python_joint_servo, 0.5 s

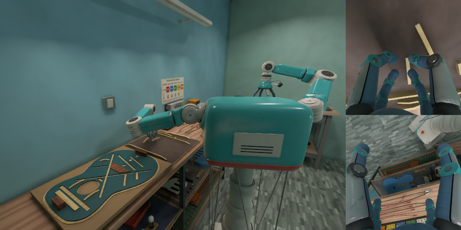R joints 104 64 -63 110 -61 103 164, 371 -195 346, 0 0 -100, 0 100 0, 126, tips 0 -73 123, 72 0 123, 0 72 123, -72 0 123. L joints -6 73 12 100 -105 98 96, 318 588 65, -1 0 -100, -2 100 0, 27, tips 0 20 123, 20 0 123, 0 -20 123, -20 0 123. Torso joints 467. Base. Camera -768 256 556, 95 14 -28, 14 -99 -2
right.servo_j([1.810, 1.115, -1.106, 1.920, -1.072, 1.800, 2.862])
right.gripper.move(0.126)
right.move_thumb(0.000, -0.073, 0.123)
right.move_index(0.072, 0.000, 0.123)
right.move_middle(0.000, 0.072, 0.123)
right.move_ring(-0.072, 0.000, 0.123)
left.servo_j([-0.102, 1.277, 0.211, 1.748, -1.840, 1.713, 1.673])
left.gripper.move(0.027)
left.move_thumb(0.000, 0.020, 0.123)
left.move_index(0.020, 0.000, 0.123)
left.move_middle(0.000, -0.020, 0.123)
left.move_ring(-0.020, 0.000, 0.123)
torso.move(0.467)
base.move(0.000, 0.000, 0.000)

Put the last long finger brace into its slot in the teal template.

right.servo_j([1.811, 1.114, -1.106, 1.918, -1.071, 1.801, 2.861])
left.servo_j([0.120, 1.275, 0.005, 1.698, -1.846, 1.707, 1.838])
left.move_index(0.021, 0.000, 0.123)
left.move_ring(-0.019, 0.000, 0.123)
